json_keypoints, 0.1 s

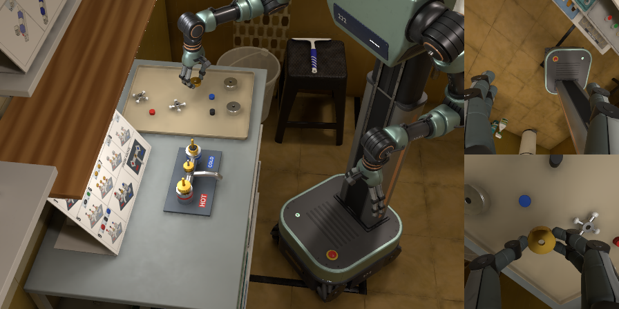R 427 -442 927, 0 0 -100, 97 23 0, 33, tips 0 -27 145, 12 23 147, -12 24 146. L 243 248 897, -1 -2 -100, -7 -100 2, 126, tips 0 75 145, 12 -74 147, -12 -74 147. Base. Camera 1101 874 2244, -34 -55 -76, -84 54 -1
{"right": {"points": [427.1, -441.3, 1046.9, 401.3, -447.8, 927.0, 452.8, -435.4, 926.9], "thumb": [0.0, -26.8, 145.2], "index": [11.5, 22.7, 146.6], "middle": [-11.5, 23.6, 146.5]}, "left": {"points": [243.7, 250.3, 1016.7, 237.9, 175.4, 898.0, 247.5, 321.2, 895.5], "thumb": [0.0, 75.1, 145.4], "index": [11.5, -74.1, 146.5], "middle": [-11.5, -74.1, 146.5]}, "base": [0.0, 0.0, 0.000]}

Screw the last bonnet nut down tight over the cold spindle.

{"right": {"points": [453.3, -398.1, 1063.0, 436.1, -406.5, 943.0, 470.4, -390.1, 942.9], "thumb": [0.0, -15.9, 142.0], "index": [11.5, 15.8, 144.8], "middle": [-11.5, 17.0, 144.8]}, "left": {"points": [243.5, 250.4, 1016.7, 237.7, 175.3, 898.0, 247.2, 321.1, 895.3]}, "base": [0.2, 0.0, 0.000]}
